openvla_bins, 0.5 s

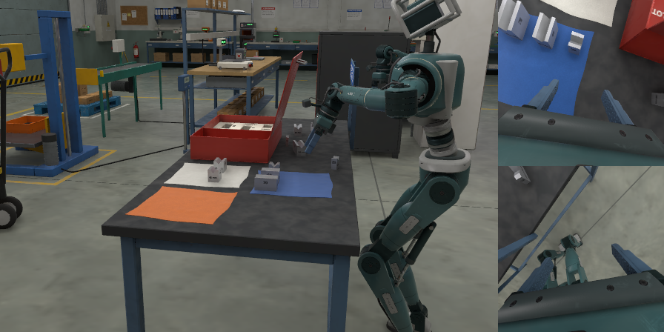R 607 -310 2221, 0 96 27, 70 -20 69, 110. L 207 -67 1676, -45 84 30, 9 -29 95, 81. Base. Camera 503, 1 -96 -28

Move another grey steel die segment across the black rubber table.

128 128 128 128 128 128 255 144 105 210 129 119 114 217 128 128 128
